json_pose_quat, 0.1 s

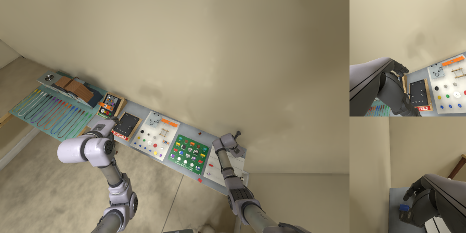R 338 -484 42, 27 -33 -91, -85 -52 -6, 14, tips 15 26 125, 22 67 126, 5 44 74, -11 40 67, -27 37 60. L 427 264 373, 7 6 -100, -99 15 -6, 96, tips 15 12 123, 26 -105 124, 5 -106 125, -16 -106 122, -40 -102 103. Base. Head -6 64. Camera 221 -6 930, 43 -4 -90, -10 -100 0
{"right": {"position": [0.338, -0.484, 0.042], "rotation": [0.078, 0.847, -0.485, 0.203], "gripper": 0.014, "thumb": [0.015, 0.026, 0.125], "index": [0.022, 0.067, 0.126], "middle": [0.005, 0.044, 0.074], "ring": [-0.011, 0.040, 0.067], "little": [-0.027, 0.037, 0.060]}, "left": {"position": [0.427, 0.264, 0.373], "rotation": [0.045, -0.651, 0.758, 0.002], "gripper": 0.096, "thumb": [0.015, 0.012, 0.123], "index": [0.026, -0.105, 0.124], "middle": [0.005, -0.106, 0.125], "ring": [-0.016, -0.106, 0.122], "little": [-0.040, -0.102, 0.103]}, "base": [0.000, 0.000, 0.000], "head": [-0.099, 1.122]}

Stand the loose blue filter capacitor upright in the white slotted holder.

{"right": {"position": [0.338, -0.483, 0.040], "rotation": [0.078, 0.847, -0.485, 0.204]}, "left": {"position": [0.428, 0.265, 0.373]}}
